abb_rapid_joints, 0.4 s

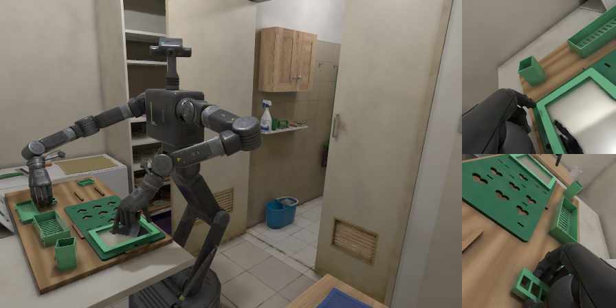R joints 65 27 -77 58 106 -62 -69, 542 -115 893, 0 0 -100, 5 100 0, 32, tips 16 23 124, 21 68 125, 4 71 125, -12 68 121, -28 69 109. L joints 4 85 -26 116 52 -40 44, 395 394 941, 0 -7 -100, -100 1 0, 72, tips 15 12 123, 15 -106 124, 6 -44 74, -10 -40 66, -22 -39 60. Torso joints 389. Base. Camera 745 1244 1426, -65 -71 -26, -74 67 3
T_ROB_R: MoveAbsJ [65.5,27.1,-77.3,58.3,105.5,-61.7,-68.5], vmax, fine, tool0;
T_ROB_R: g_MoveTo 32.1;
T_ROB_R: Set_thumb [15.7,22.7,123.9];
T_ROB_R: Set_index [20.6,68.3,125.0];
T_ROB_R: Set_middle [3.8,71.3,125.3];
T_ROB_R: Set_ring [-12.2,67.5,121.1];
T_ROB_R: Set_little [-27.9,69.4,109.4];
T_ROB_L: MoveAbsJ [3.6,84.8,-26.3,116.0,52.0,-39.6,44.2], vmax, fine, tool0;
T_ROB_L: g_MoveTo 71.8;
T_ROB_L: Set_thumb [14.6,12.2,122.7];
T_ROB_L: Set_index [15.3,-105.8,123.6];
T_ROB_L: Set_middle [6.2,-43.5,74.2];
T_ROB_L: Set_ring [-9.7,-40.0,66.2];
T_ROB_L: Set_little [-21.6,-39.4,59.8];
Set_torso [389.5];
Set_base [0.0,0.0,0.0];

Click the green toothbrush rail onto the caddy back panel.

T_ROB_R: MoveAbsJ [69.6,29.5,-87.5,82.6,84.0,-44.2,-18.1], vmax, fine, tool0;
T_ROB_R: g_MoveTo 17.1;
T_ROB_R: Set_thumb [15.7,38.5,119.9];
T_ROB_R: Set_index [20.7,61.0,123.3];
T_ROB_R: Set_middle [3.9,65.8,124.0];
T_ROB_R: Set_ring [-12.2,66.5,120.6];
T_ROB_R: Set_little [-28.0,67.1,109.4];
T_ROB_L: MoveAbsJ [3.5,84.8,-26.3,115.9,52.1,-39.5,44.1], vmax, fine, tool0;
T_ROB_L: g_MoveTo 72.0;
T_ROB_L: Set_thumb [14.8,11.7,123.0];
T_ROB_L: Set_index [15.3,-105.4,123.9];
T_ROB_L: Set_middle [6.2,-43.5,74.3];
T_ROB_L: Set_ring [-9.7,-40.0,66.3];
T_ROB_L: Set_little [-21.5,-39.4,59.9];
